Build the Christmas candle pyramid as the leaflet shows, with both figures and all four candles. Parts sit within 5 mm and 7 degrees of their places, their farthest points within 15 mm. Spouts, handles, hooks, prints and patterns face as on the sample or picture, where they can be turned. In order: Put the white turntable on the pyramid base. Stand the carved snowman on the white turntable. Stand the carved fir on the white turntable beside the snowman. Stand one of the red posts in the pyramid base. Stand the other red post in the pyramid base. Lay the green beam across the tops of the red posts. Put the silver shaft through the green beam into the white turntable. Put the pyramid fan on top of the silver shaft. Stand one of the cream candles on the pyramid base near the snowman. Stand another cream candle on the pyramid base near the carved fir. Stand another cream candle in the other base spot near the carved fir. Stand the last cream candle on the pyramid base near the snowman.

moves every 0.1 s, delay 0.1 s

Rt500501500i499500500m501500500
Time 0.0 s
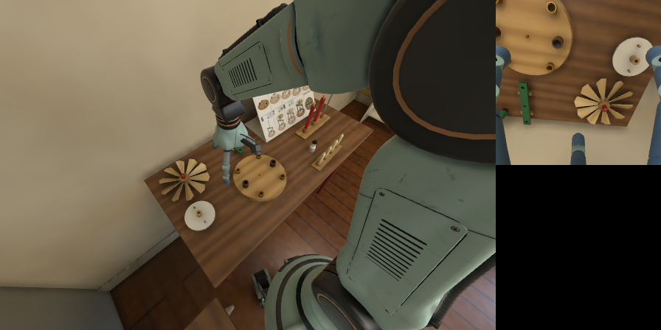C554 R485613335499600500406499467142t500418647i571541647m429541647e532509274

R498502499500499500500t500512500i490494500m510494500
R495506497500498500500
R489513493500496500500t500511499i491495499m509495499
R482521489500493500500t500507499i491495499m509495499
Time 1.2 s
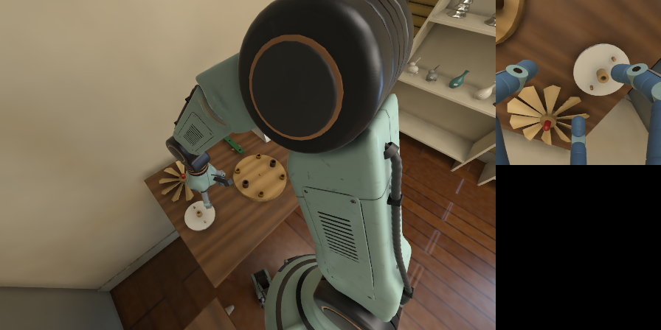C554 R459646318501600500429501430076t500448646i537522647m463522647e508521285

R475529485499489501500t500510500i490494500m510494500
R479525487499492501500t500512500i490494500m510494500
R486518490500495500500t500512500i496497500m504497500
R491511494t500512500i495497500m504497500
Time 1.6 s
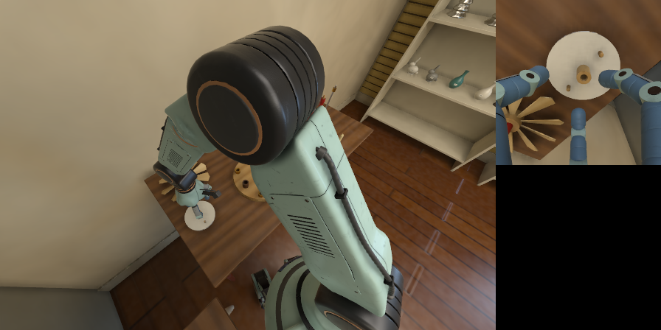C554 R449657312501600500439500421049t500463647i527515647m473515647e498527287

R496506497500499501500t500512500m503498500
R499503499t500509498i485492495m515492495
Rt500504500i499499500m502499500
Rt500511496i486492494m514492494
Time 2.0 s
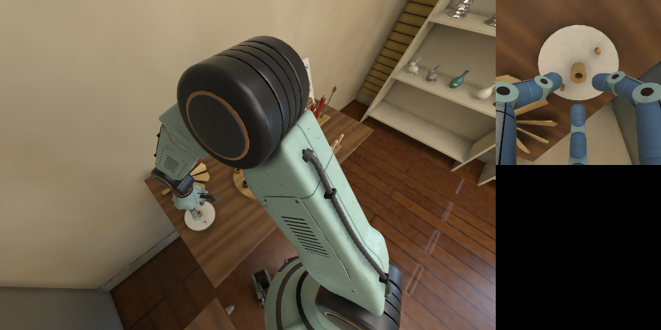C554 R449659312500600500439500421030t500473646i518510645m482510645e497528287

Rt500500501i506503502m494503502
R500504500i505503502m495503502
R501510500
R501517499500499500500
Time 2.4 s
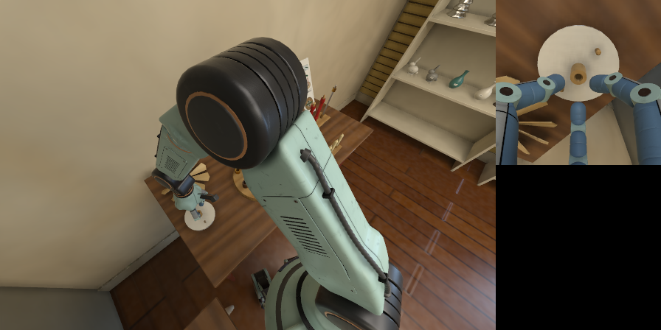C554 R449661312500600500439500421035t500474646i522512646m478512646e496529288

R501523499
R501521500
R500515500
R500508500
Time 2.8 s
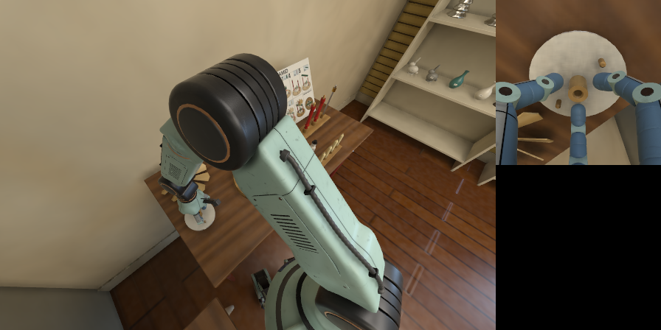C554 R449670312500600500440500420037t500473647i523513647m477513647e492534290

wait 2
Rt500501500i499499500m501499500
Rt500505500i495498500m505498500
hold
Rt500505500i495497500m505497500
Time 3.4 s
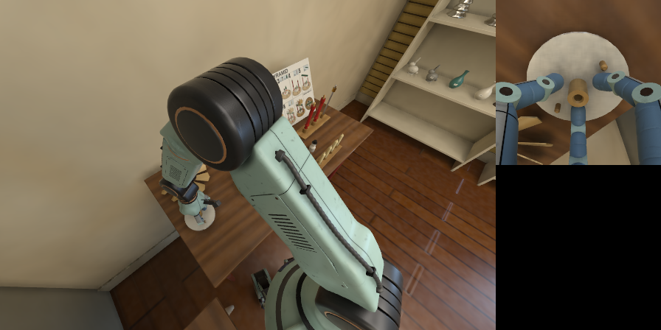C554 R449670312500600500440500420032t500476647i521512647m479512647e491535290

Rt500505500i495497500m505497500
Rt500505500i496497500m504497500
Rt500505500i495497500m505497500
Rt500505500i495497500m505497500
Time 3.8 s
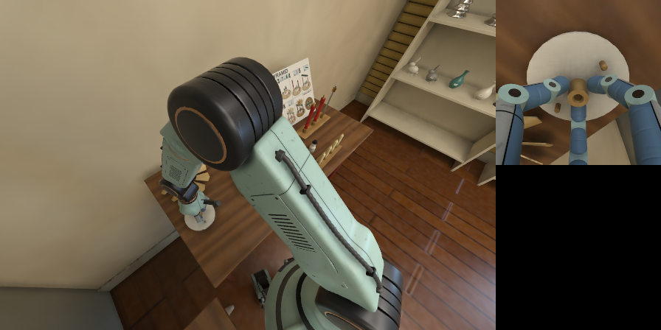C554 R449670312500600500440500420020t500482647i515509647m484509647e492535290

Rt500501499i499499499m501499499
Rt500506497i492496495m508495495
Rt500511494i486492491m515491491
Rt500512494i485491491m516491491
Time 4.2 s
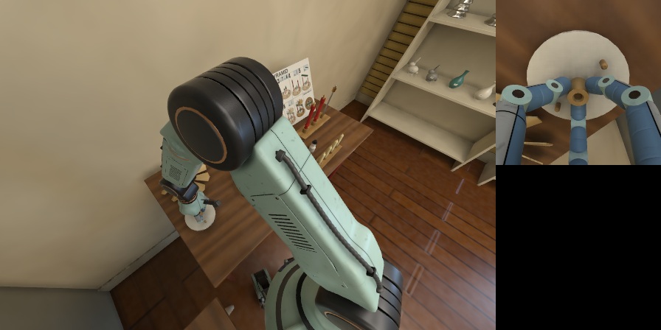C554 R449670312500600500440500420017t500483646i514508646m486508646e491535290

Rt500510496i488493494m513493494
R500498500t500509496
R500496500
R500490500m512493493
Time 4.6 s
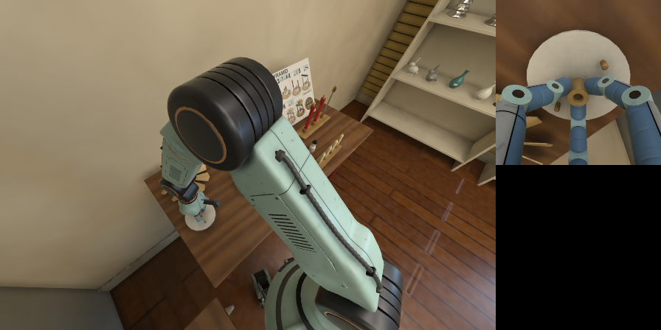C554 R449670312500600500440500420016t500484646i514508646m486508647e492534290

R500484500
R500484500
R500488500t500511495i486492492m514492492
R499493500t500512494i484491491m515491491
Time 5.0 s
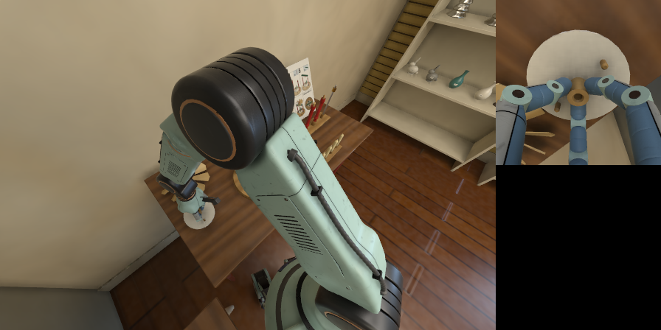C554 R449664312500600500440500420016t500484646i514508646m486508646e495531288

Rt500513494i483490490m517490490
hold
Rm517491490
hold
R503498502
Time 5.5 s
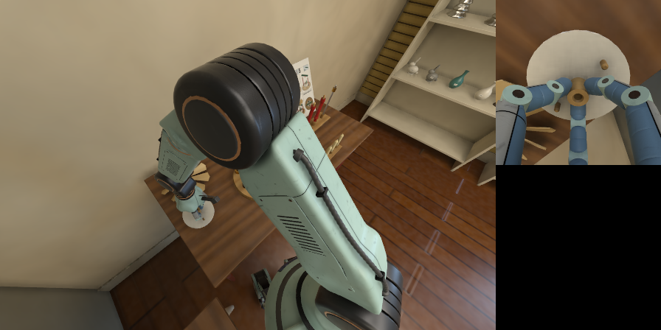C554 R449663312500600500440500420016t500484646i513508646m487508646e495530288

R507495506
R516493513
R526491522500500499500
R533488528
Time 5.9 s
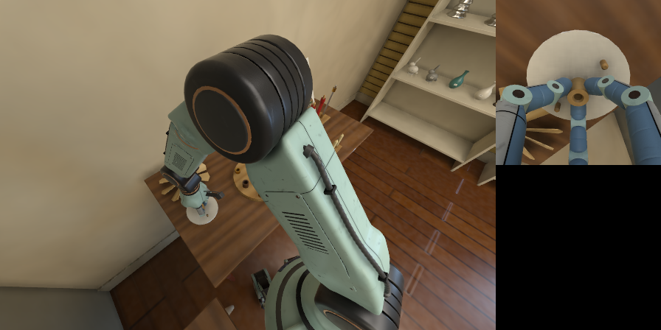C554 R458659319500600500440500420016t500484646i513508646m487508646e500528290

R538488531
R540488532
R540488531
R540488530
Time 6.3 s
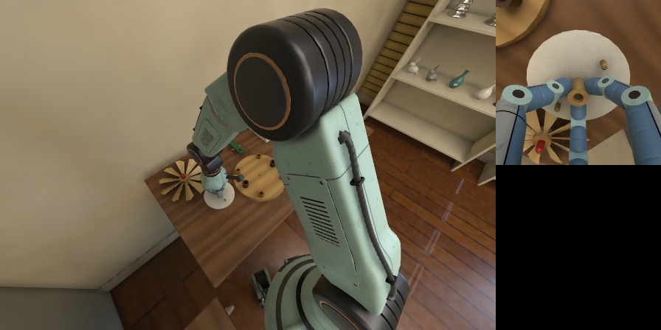C554 R473654331500600500440500420016t500484646i513508646m487508646e511524293

R540489530
R541492531
R541495531
R541499530
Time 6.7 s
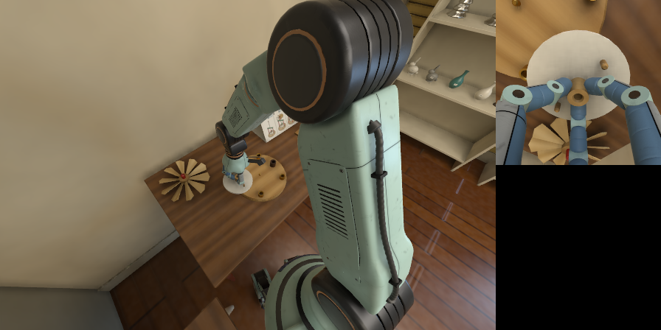C554 R491651345500600500440500420016t500484646i513508646m487508646e520522297

R540503530501499499500
R535507527
R530509523
R521510516
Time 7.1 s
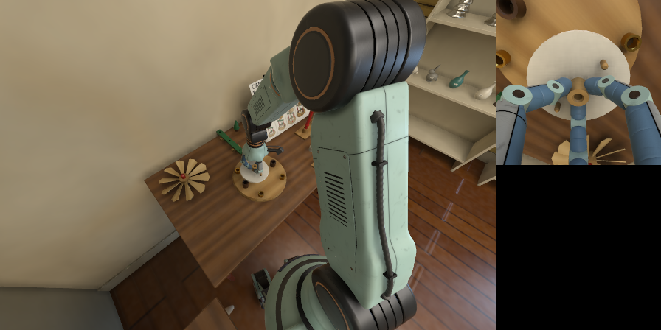C554 R507653357501600500441501420016t500484646i513508646m487508646e526525303

R511509508
R504507503
hold
R500500500
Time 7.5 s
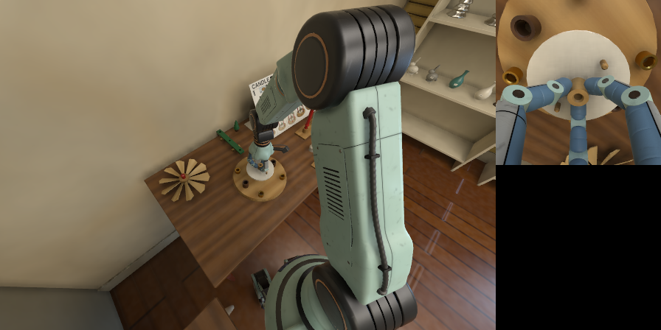C554 R510656359501600501441501419016t500484646i513508646m487508646e527527306

hold
hold
R500504500500501500500
R501510501
R501513501500501501500
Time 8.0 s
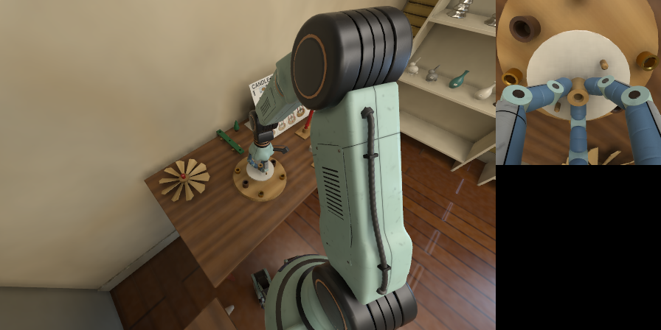C554 R510658359501600501440501420016t500484646i513508646m487508646e526528307

R500511501
R500508500
R500508500
R500509500
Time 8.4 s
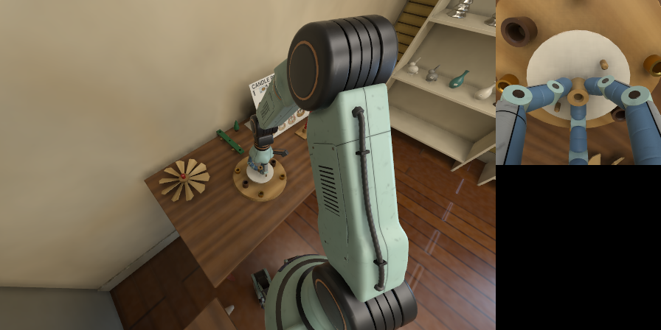C554 R510663359500600501440501420016t500484646i513508646m487508646e526530310

R500509500
R500507500
hold
hold
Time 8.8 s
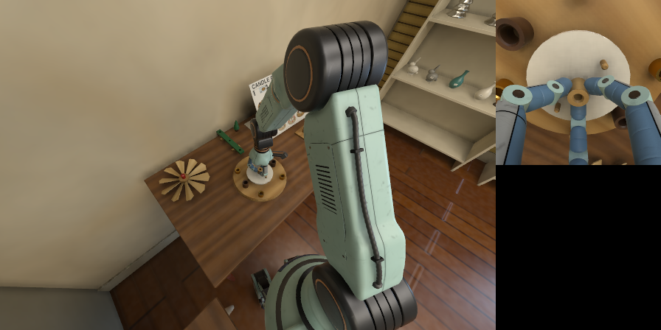C554 R510665360500600501439501420017t500483646i514508647m486508647e525532311

Rt500510495i488492493m512493493
Rt500503499i496498499m504498499
Rt500499500i501501500m499501500
Rt500497500i503502500m497502500
Rt500495500i505503500m495503500
Rt500487500i511506500m489507500
Rt500490500i509505500m491505500
hold
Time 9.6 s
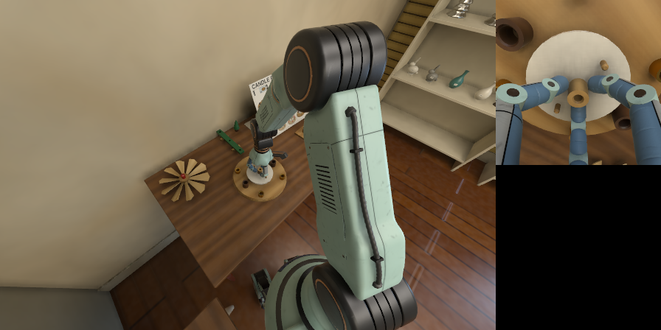C554 R510666360500600501440501420034t500474647i521512647m479512647e525532311

Rt500499500
hold
R500499500
R500496500
R500493500
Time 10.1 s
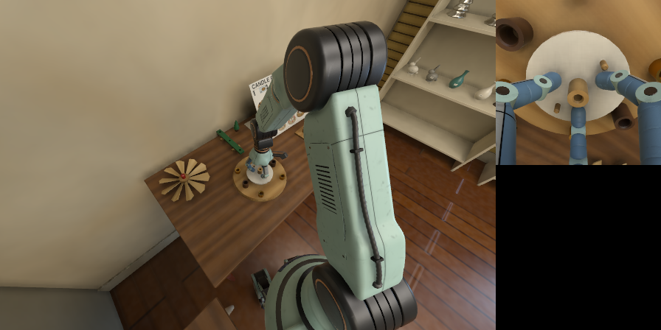C554 R510665360500600501440501420042t500471646i525514647m475515647e526532311

R502488499
R505484497
R511481495
R517480492
